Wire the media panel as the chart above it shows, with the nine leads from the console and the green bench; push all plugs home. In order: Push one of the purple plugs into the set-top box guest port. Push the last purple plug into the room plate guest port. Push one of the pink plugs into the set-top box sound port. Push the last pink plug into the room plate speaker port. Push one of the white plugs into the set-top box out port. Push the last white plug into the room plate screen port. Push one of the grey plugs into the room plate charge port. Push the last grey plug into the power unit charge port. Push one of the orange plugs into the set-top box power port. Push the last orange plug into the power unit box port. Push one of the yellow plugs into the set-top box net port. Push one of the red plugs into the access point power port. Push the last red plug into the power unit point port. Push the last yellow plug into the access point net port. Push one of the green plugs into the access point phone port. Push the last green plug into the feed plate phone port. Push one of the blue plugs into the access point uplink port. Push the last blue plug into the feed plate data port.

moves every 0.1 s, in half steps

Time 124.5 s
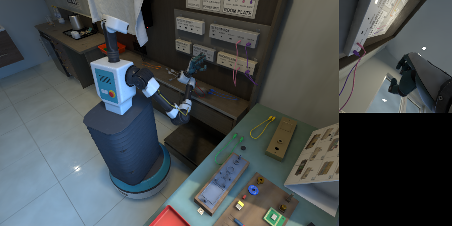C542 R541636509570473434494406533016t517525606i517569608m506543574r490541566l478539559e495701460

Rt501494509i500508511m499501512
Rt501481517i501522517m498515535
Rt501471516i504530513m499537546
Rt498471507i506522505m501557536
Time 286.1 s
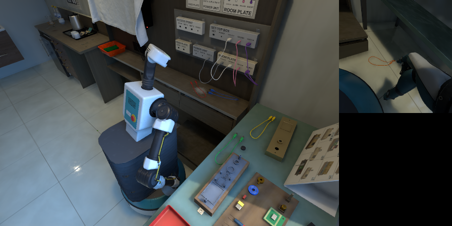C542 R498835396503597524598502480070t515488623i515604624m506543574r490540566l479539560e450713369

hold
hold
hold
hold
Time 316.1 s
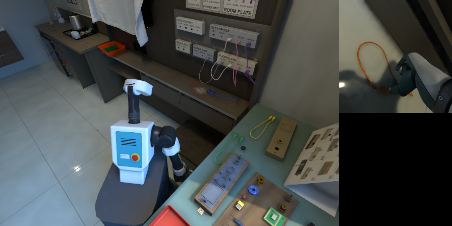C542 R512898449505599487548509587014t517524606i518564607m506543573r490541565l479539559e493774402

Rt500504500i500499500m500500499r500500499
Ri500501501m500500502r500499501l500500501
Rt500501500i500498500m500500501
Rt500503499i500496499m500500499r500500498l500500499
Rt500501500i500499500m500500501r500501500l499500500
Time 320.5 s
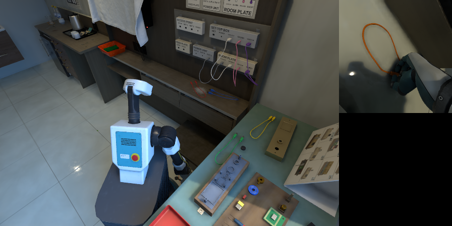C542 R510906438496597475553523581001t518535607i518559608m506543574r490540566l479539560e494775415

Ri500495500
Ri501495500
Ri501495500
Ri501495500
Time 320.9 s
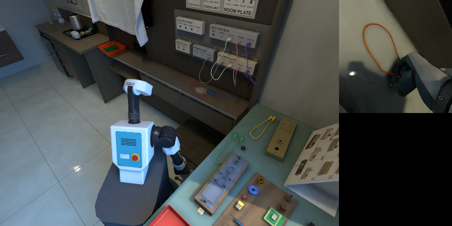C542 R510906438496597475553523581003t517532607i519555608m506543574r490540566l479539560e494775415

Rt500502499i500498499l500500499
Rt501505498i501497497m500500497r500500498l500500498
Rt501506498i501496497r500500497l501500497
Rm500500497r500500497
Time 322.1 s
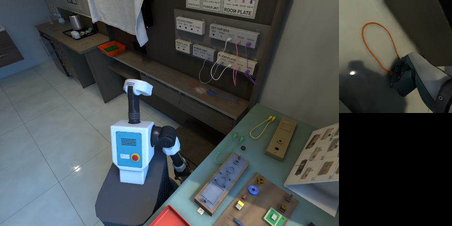C542 R509906437495597475556524580001t518534607i519555608m506544565r490541557l479541552e494775412

R500484502500508500500m500501498r499501499l500501499
R500486498500508500500
R500488500500506500500
R500488500500504500500m500501499r500502499l500500499
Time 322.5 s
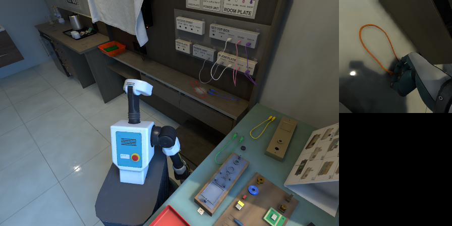C542 R509903437494596474559524577001t518534607i519555608m506545563r490542557l478542552e494774406

hold
hold
hold
R505492506504502500500
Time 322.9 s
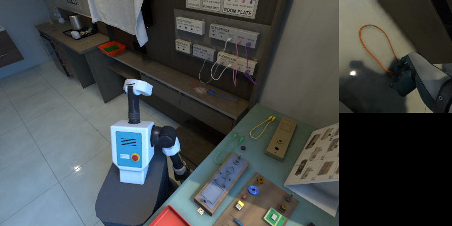C542 R509903437493596475560524576001t518534607i519555608m506545562r490543556l478541551e494774405

R509486511508504499500
R512482515510506499500
R514480515510506499500
R516474520514506498500
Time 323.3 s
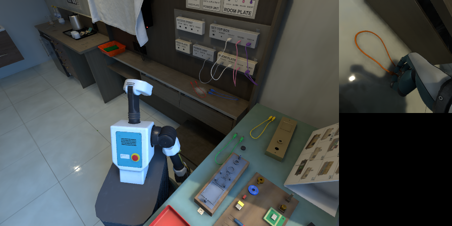C542 R512900440493598481562520576001t518534607i519555608m506545562r490543556l478541551e495773401

R519468524516506500500
R519458528520508500500
R518448534524510501500
R514440539527510503500
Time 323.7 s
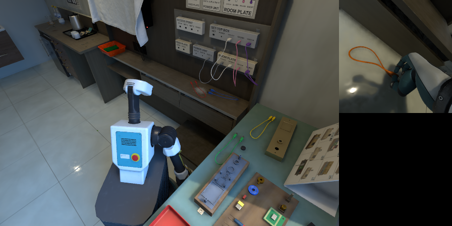C542 R516891448492600497567508574001t518534607i519555608m506545562r490543556l478541551e497771394

R513436541527508505500
R506434538525508505500
R502432536525506505500
R494432535525506507500
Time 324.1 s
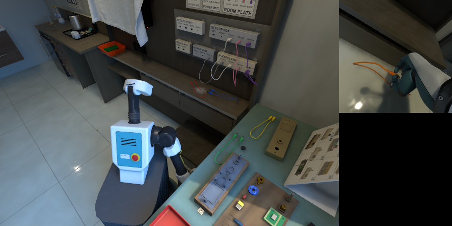C542 R517878456488598515571498571001t518534607i519555608m506545562r490543556l478541551e500767385

R491432531525504509500
R489440525521504508500
R490452519515502506500
R493472511508502503500
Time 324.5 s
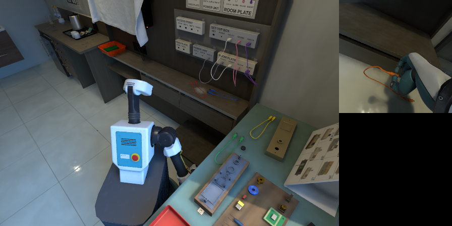C542 R515868461484595527573493568001t518534607i519555608m506545562r490543556l478541551e502763378

R496486504504500502500
hold
hold
hold
R503492512506492497500
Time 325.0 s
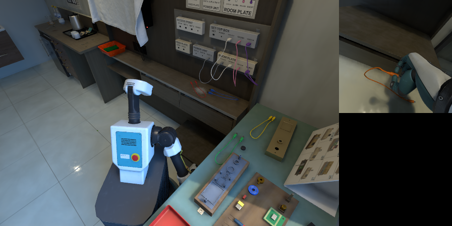C542 R514866462483594529573492568001t518534607i519555608m506545562r490543556l478541551e503763378

R509488525509482495500
R512482537513474490500
R511478541517470488500
R511476541519466488500
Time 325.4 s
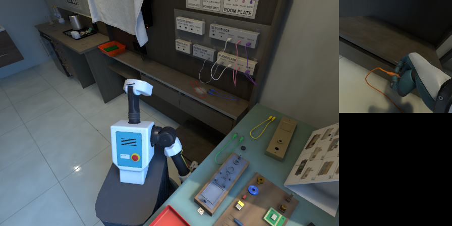C542 R516864469483593534560482578001t518534607i519555608m506545562r490543556l478541551e506763381

R508476537519466488500
R506476536517464488500
R506474532515464488500
R505474530515464490500
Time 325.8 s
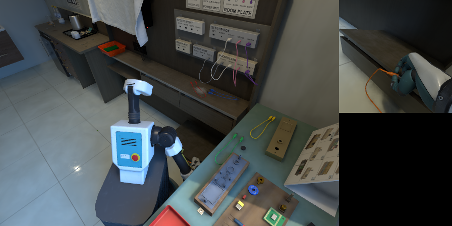C542 R518859477481590540536468588001t518534607i519555608m506545562r490543556l478541551e510763385

R503474524515466490500
R501478524513464488500
R500482520509464489500
R502486520501464490500
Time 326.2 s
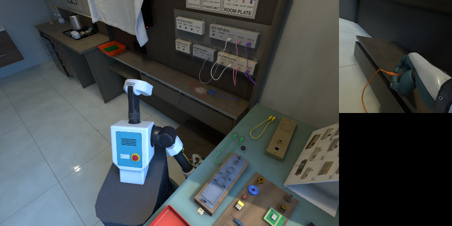C542 R518855482477587543511459590001t518534607i519555608m506545562r490543556l478541551e513763390

R504490516497462488500
R508492515492464487500
R515496508486466485500
R525496505482468482500
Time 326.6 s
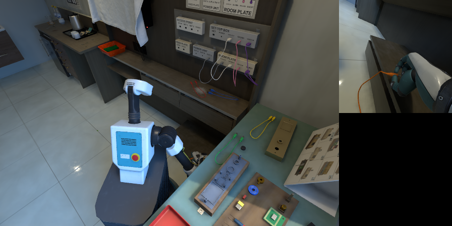C542 R519855484475591534487462592001t518534607i519555608m506545562r490543556l478541551e516764395

R532494502480470480500
R540494499477476478500
R548492501477480476500
R552492500475484475500
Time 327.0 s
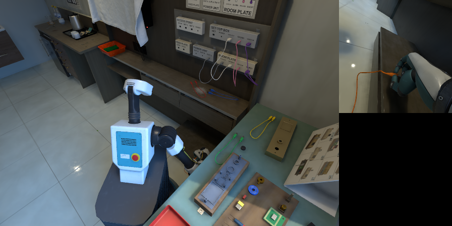C542 R528855484485598514463482591001t518534607i519555608m506545562r490543556l478541551e518763399

R554488500475486475500
R550486498479490478500
R542486499484494482500
R524492499491498489500
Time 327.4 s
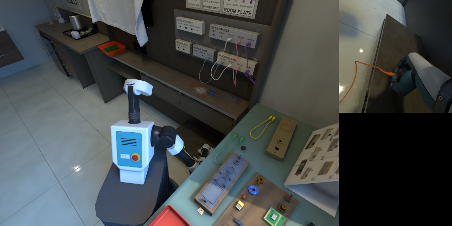C542 R539853483499600498455501589001t518534607i519555608m506545562r490543556l478541551e520763403

R508494499
hold
R500496498500500498500
R500496500
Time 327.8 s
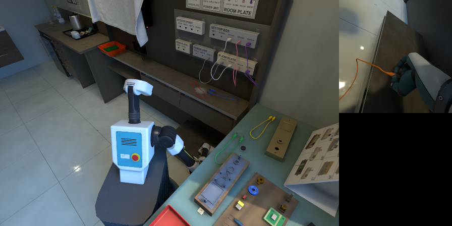C542 R540853483502600496455504589001t518534607i519555608m506545562r490543556l478541551e520763403

hold
hold
hold
R501508512496486496500
R503520524491470493500
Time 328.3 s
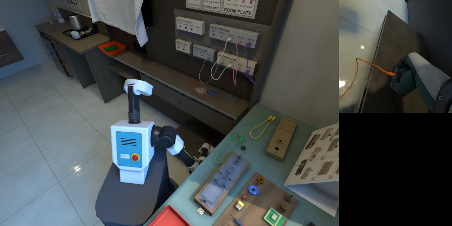C542 R541854484503600495452505588001t518534607i519555608m506545562r490543556l478541551e519764406

R504528534489458491500
R504530536487454489500
R503526530489462491500
R500520520493474495500
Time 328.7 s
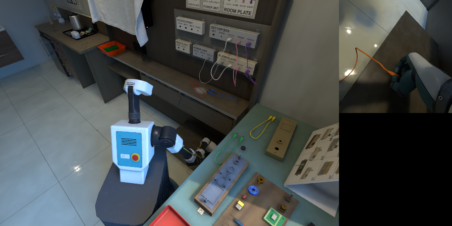C542 R542860490510599490432514571001t518534607i519555608m506545562r490543556l478541551e515766427

R501514508496486496500
R500508504
R500506502500500500500
R500504502
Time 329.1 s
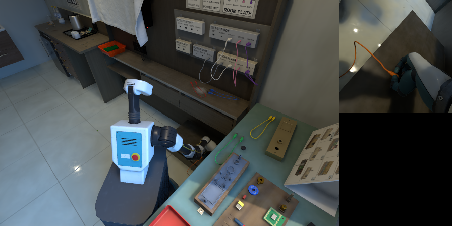C542 R542864492513598488426518565001t518534607i519555608m506545562r490543556l478541551e514765436

R500500500
hold
Rt498504498
hold
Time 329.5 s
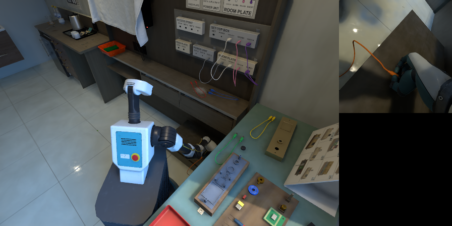C542 R543864492513599489426517565001t518534607i519555608m506545562r490543556l478541551e514764437

hold
Rt500502499i500498499
Rt501500500i500499500
Rt501497500i500502500
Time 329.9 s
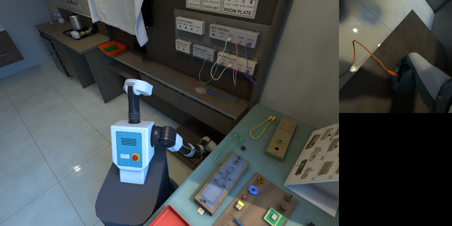C542 R543864492513599489426517565001t518534606i519555608m506545562r490543556l478541551e514764437

Rt501495501i500505500
Rt500490501i499513500m500499503r500499502l500499501
Rt499493501i498514500m500499506r500500504l501497503
Rt499498499i498512500r500499504l501498505
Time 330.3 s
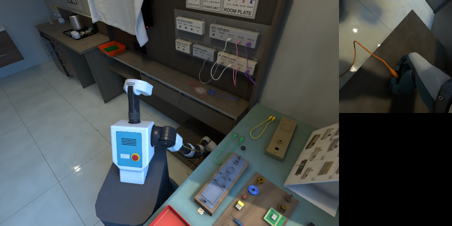C542 R543864492513599489426517565014t518525607i519565607m506544565r490543558l478540552e514764437

Ri498508500m500500506r500497504
Rt500502499i498505501m500500505r500497504
Rm500499505r500499504l500501503
Ri499502502r500501503
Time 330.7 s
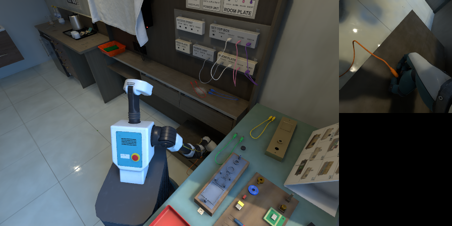C542 R543864492513599489426517565015t517527606i517570606m506544572r490540563l478539556e514764437

Ri499501502r500500502l500500502
R498492498i499500502r500500502l500500501
R500484498i499500502
R500470498500502498500i499499501l501500501
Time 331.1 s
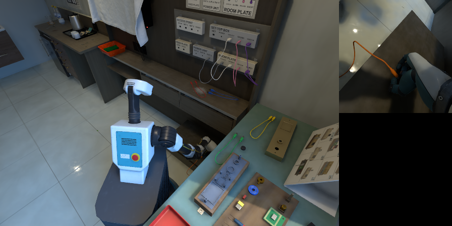C542 R543864492513599489426517565015t517527606i517570608m506543574r490540566l478540558e514765435

R498454498498504498500i500497500
R498450496494514501500
R504452504490526503500
R511460509486540504500i500499499
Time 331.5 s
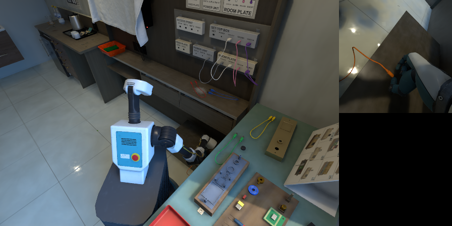C542 R543855492511598484432519571013t517527606i517567608m506543574r490540566l479539559e516766426

R517466512482550502500
R521470512482556500500
R525472511482558498500
R529474505481558496500
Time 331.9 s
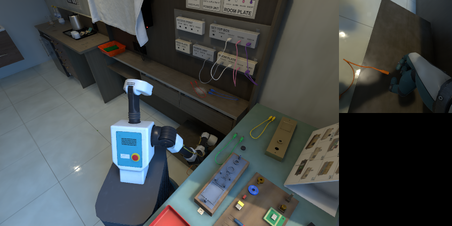C542 R546850494503596471458528586013t517527606i517567608m506543574r490540566l479539559e517765427

R530472501483558494500
R534474496485558492500
R535476490485558490500
R538478484486558485500
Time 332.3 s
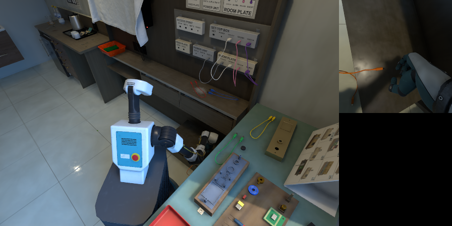C542 R553844493491591460502541591013t517527606i517567608m506543574r490540566l479539559e518764426

R540478477488556483500
R541480471490556479500
R541482467493556477500
R540484461495556474500
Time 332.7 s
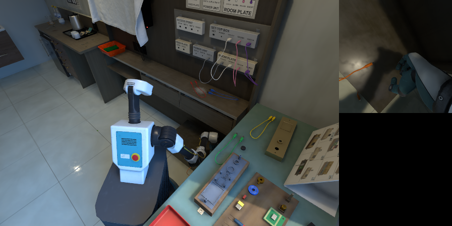C542 R561841488487590457538544581013t517527606i517567608m506543574r490540566l479539559e519765422

R539486457497554472500
R535488454501554472500
R531492450505552471500
R527494451509552471500
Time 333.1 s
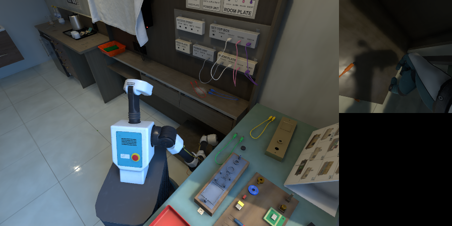C542 R570839478489592463577531556013t517527606i517567608m506543574r490540566l479539559e519765413

R523496453513552470500
R517500454517552474500
R511506456521552475500
R506510461526550477500
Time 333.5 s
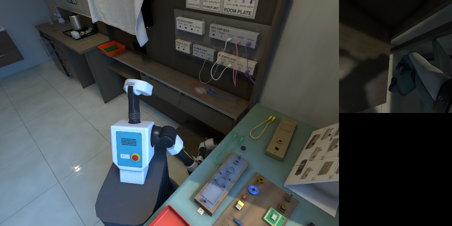C542 R574840470496597477596510526013t517527606i517567608m506543574r490540566l479539559e517765405

R502512464530550480500
R498514466532548482500
R497516470535548486500
R493520471537548488500
